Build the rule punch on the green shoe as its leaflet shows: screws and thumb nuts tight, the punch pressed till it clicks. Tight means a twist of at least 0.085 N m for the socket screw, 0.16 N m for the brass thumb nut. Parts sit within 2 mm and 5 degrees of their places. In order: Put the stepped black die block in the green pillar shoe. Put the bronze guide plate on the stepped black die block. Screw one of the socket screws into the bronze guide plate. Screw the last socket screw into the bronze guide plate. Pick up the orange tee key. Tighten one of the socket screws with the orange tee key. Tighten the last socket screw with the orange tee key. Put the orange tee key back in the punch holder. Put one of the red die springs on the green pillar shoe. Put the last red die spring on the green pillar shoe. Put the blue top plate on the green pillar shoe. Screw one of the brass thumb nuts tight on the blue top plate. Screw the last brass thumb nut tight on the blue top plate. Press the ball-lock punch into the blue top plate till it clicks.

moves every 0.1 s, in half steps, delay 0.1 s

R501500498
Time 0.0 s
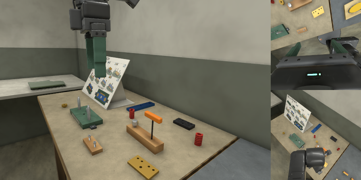C516 R478516338500600500539500408110e452427255

B499503500
B496512500
B492524500
B488536501
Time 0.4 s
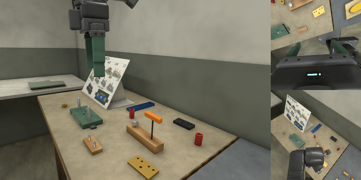C516 R476516340500600500539500408110e451427256

B485545501
B483553501
B481558500
B480561500
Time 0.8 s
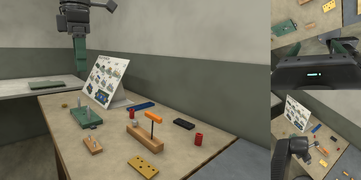C516 R462516357500600500539500408110e438427271

B479561501
B480560501
B482555501
B484548500
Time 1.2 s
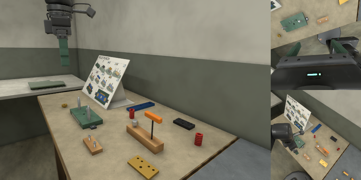C516 R443516378500600500539500408110e420427292

B487539500
B490529500
B494518501
hold
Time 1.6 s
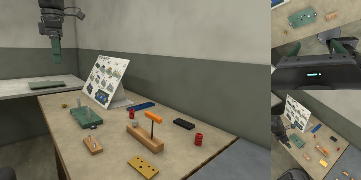C516 R432516390500600500540500408110e408427305

hold
hold
hold
hold
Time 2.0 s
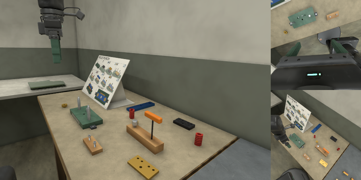C516 R432516390500600500540500408110e406427306

hold
hold
R521508500500504500460
R544516503500508500460
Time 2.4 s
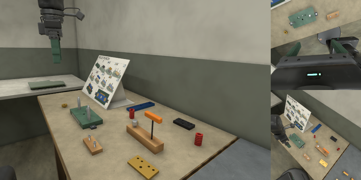C516 R433516390500600500539500408110e407427308

R570526508500512500460
R587534511500516500500
R600540513500522500500
R607542512501526498477
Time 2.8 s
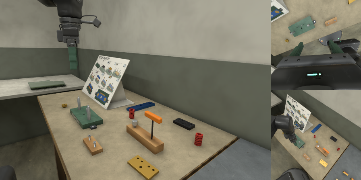C516 R448522393499600499530500404080e409427315

R610542511501530498500
R610542511501532498500
R609542513501534498500
R607542512501536498500
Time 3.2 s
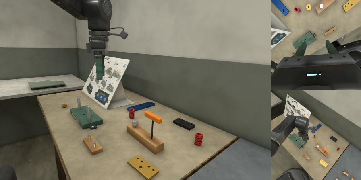C516 R471531396499600500508500400068e419431329

R607540512499536497500
R609540513499538497500
R609542513501538498500
R607542512501538498500
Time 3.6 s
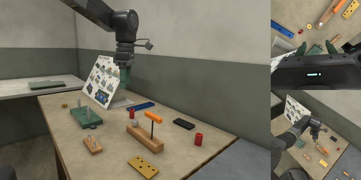C516 R497542400499600500477499403068e437441344

R607542512501538498500
R607542512501538498500
R607540512501536498500
R605540511501534498500
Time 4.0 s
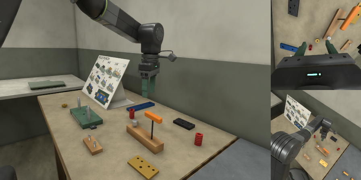C516 R520551403500600500451499413068e453453353

R605542511501532498500
R603544510501530498500
R600546513501528498500
R594550512501526498500
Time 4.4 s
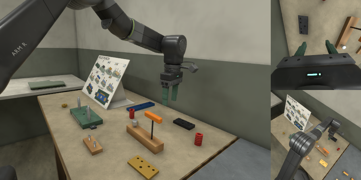C516 R540560406500600500434500425068e465466358

R579556509500520500500
R560558507500516500500
R532550504501510498500
R512538499
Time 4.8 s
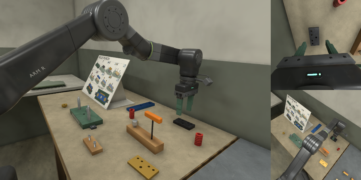C516 R556573409499600499424499435068e479488364

R501518498
hold
hold
hold
hold
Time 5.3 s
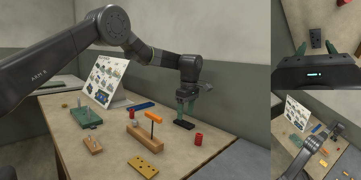C516 R556576409500600500424500435068e480489364

hold
R497496496
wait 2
R499498497500502500500
hold
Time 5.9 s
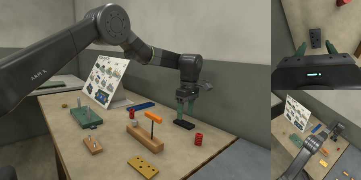C516 R556575408500600500424500435068e480488364

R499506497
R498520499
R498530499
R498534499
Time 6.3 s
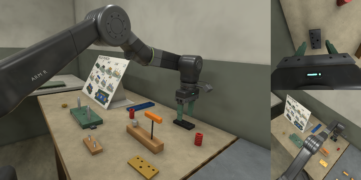C516 R556578408500600500423500436068e480489364

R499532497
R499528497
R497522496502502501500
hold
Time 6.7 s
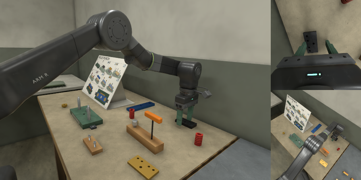C516 R557583409501600500423501436068e481492365

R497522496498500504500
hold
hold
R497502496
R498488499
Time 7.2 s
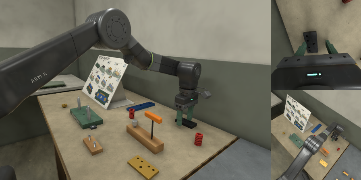C516 R557583409502600502423503436068e481491365

R510490507
R517498516
R514514512
R504522505
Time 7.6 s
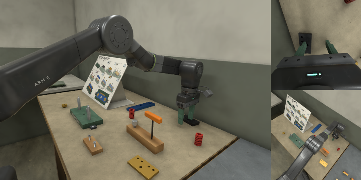C516 R559582411500600500423500436068e482496366

R498522499
hold
hold
R498520499498498504539
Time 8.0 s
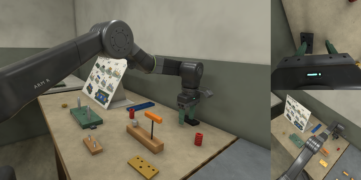C516 R560583412501600501423502436067e483497366

hold
hold
hold
hold
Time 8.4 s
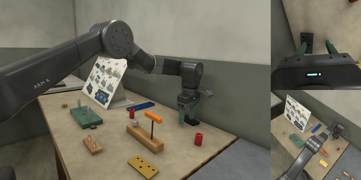C516 R560583412502600501423502436080e483497366

hold
R495510497498498504500
R495492497499492502500
R498480499500470496500
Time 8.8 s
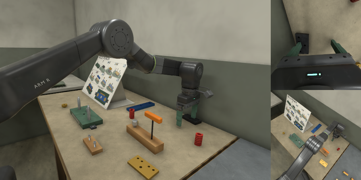C516 R560583412502600502424503435106e482496366

R503476504503438481500
R505482507504418471500
R506490510502414467500
R508494511498414465500
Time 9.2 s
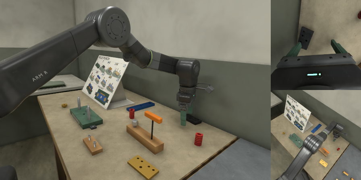C516 R561580413513599507455512411106e479488365

R508496511495416463500
R509498509490418460500
R509502509485418456500
R505512507488436464500
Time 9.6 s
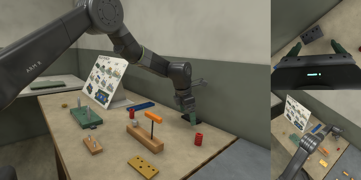C516 R563580416531593518520512403106e475480363

R501524503494468481500
R499526497
hold
R499500497500500500500
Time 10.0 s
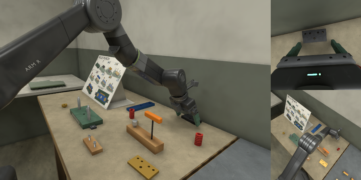C516 R564584417541588523549501413106e474480364

hold
hold
R506500506500500500500
R512500511
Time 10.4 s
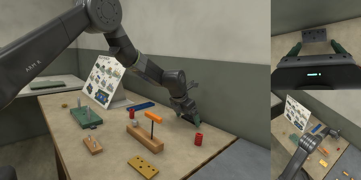C516 R564584417541588523549500413106e474480364

R516500513500498500500
R513498509
R509498505
hold
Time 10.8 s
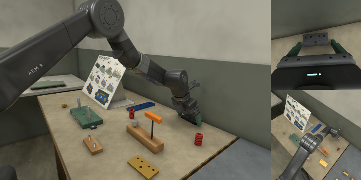C516 R567585420540588523550500413106e476484365

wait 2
R499498497500500500460
R499498497500500500460
R498498499500500500460
hold
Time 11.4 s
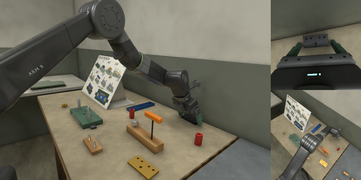C516 R567584420540588523550500413106e476484365

R498498499500500500460
R499498497500500500490
R495486497500500500490
R488464498500500500490
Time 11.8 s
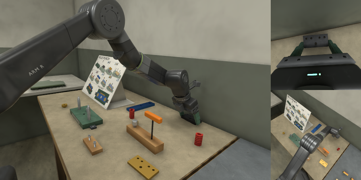C516 R567584420540588524550500413086e476484365

R464446499501498498500
R433438498
R407444500500498500500
R393456501500498500500
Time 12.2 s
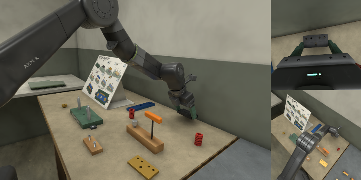C516 R560576420540588524551500414086e470475363

R385468499500498500500
R379472501500496500500
R377472500
R376472499500496500500
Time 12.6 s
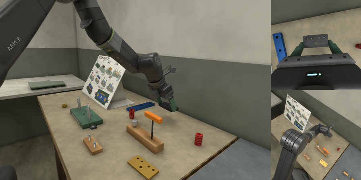C516 R532568420540588525553500415086e451457360

R376474499
R376474502502496501500
R376474502502496501500
R377474500500496500500
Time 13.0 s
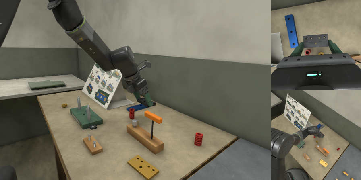C516 R509563420539588526555500416086e440449356

R377474500500496500500
R376474502500496500500
R375472501
R376474499500496500500
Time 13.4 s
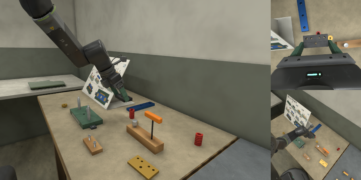C516 R483558420539588526557500418086e425441351

R379476501
R382482500502498501500
R388494501502498501500
R400512501
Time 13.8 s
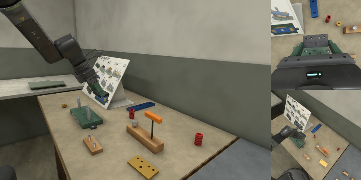C516 R456554420538588527558500419086e413436345

R427526501500498500500
R463536501
R489530499
hold
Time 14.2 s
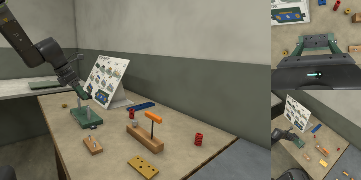C516 R440560420538588528559500420086e407438348

R501500498
hold
hold
hold
hold
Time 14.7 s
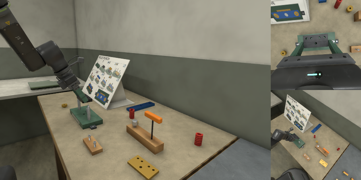C516 R441561420538588528559500420086e407438348

R503496499
hold
hold
hold
R499514497
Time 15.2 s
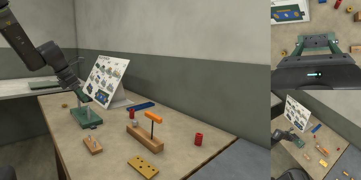C516 R441561420538588528559500420086e407438349

R499532497
R501542498
R499540497
R499534497
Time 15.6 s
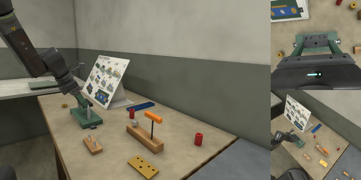C516 R441569420538588528559500420086e408442355

R499528497
R501526498
R501526498
R499522497500500500500
